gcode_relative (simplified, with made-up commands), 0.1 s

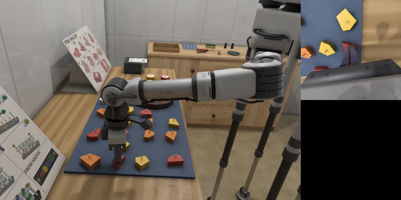R 833 66 44, 0 0 -100, 26 96 -1, 2. Base. Camera 967 584 531, -36 -80 -47, -92 39 5

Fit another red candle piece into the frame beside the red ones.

G91 G1 X-0.2 Y-0.4 Z8.5 A0.0 B0.0 C0.0 S0.0
